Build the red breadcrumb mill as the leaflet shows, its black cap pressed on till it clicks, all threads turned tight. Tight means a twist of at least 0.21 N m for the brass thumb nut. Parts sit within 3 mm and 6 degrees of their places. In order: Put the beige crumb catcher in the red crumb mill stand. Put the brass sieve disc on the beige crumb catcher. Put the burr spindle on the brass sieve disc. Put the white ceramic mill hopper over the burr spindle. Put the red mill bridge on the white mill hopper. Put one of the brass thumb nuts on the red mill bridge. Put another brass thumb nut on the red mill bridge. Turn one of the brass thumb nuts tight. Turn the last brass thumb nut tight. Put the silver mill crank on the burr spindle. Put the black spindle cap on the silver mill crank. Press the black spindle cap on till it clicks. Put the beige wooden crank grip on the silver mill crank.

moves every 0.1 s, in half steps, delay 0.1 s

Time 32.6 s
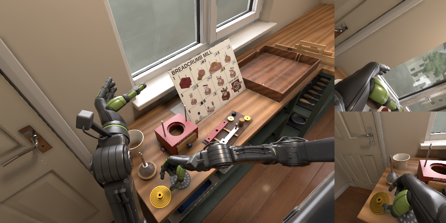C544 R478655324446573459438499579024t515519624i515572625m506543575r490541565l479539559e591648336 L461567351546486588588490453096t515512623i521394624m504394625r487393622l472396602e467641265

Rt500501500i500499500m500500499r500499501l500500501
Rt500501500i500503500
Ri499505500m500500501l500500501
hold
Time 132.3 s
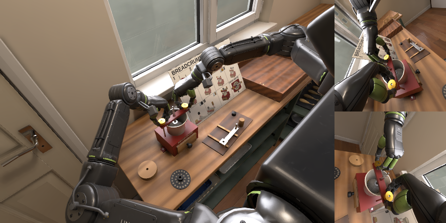C544 R501626390499600500402499519021t514528624i524563626m506565625r490541557l478541552e600579406 L477626371500600501427501432020t514471624i524435625m506437625r490459557l478459552e445600285

R500496498500564500500t502512497m500495498e468484497 L500496498500586500500
R500498500500572498500l500501499 L501496496500590502500
R500496498500582498500r499501499 L501496496500590502500
R500496498500564500500 L501496496500566502500
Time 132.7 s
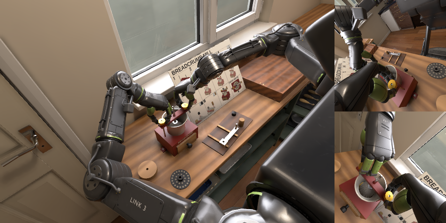C544 R501626390499600500423500564021t515528624i524564625m506565625r490542556l478542551e593576405 L477626371500600501400500490020t514471624i524435625m506436625r490458556l478458551e451598298

R500496498502530502500 L501496496500528502500
Rt502513497r500501500
Rt502515497i499494499m500494498
Rt501512497i499495499m500495498 L499496496500500500500t502487496r500499500
